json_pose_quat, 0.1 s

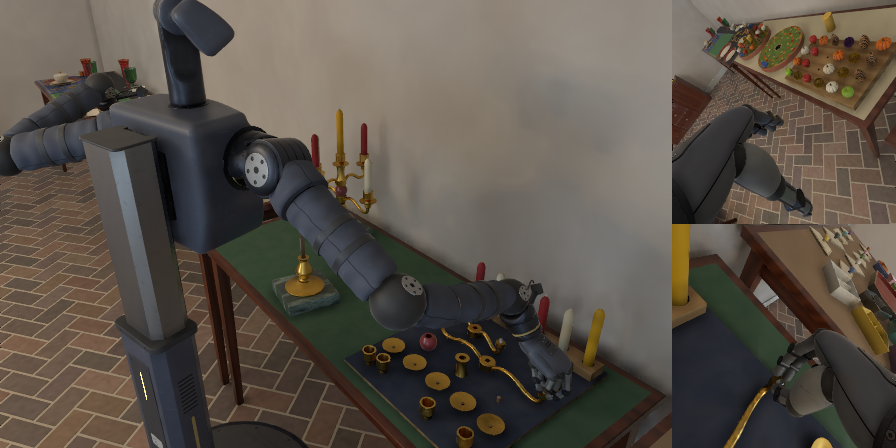R 351 -688 60, 1 4 -100, 0 -100 -4, 9, tips 15 35 123, 23 58 125, 6 59 125, -10 41 60, -21 40 55. L 200 579 383, 0 0 -100, -62 -78 0, 96, tips 15 12 123, 21 -106 124, 4 -106 125, -13 -107 122, -28 -104 102. Camera -570 -929 889, 67 59 -45, 65 -76 -3
{"right": {"position": [0.351, -0.688, 0.060], "rotation": [0.018, -1.000, 0.002, -0.003], "gripper": 0.009, "thumb": [0.015, 0.035, 0.123], "index": [0.023, 0.058, 0.125], "middle": [0.006, 0.059, 0.125], "ring": [-0.010, 0.041, 0.060], "little": [-0.021, 0.040, 0.055]}, "left": {"position": [0.200, 0.579, 0.383], "rotation": [0.000, -0.944, 0.330, -0.001], "gripper": 0.096, "thumb": [0.015, 0.012, 0.123], "index": [0.021, -0.106, 0.124], "middle": [0.004, -0.106, 0.125], "ring": [-0.013, -0.107, 0.122], "little": [-0.028, -0.104, 0.102]}}

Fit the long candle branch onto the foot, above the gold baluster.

{"right": {"position": [0.343, -0.696, 0.058], "rotation": [0.018, -1.000, 0.017, -0.001], "gripper": 0.004, "thumb": [0.016, 0.037, 0.123], "index": [0.024, 0.057, 0.125], "middle": [0.007, 0.057, 0.124], "ring": [-0.010, 0.042, 0.058], "little": [-0.021, 0.041, 0.054]}}
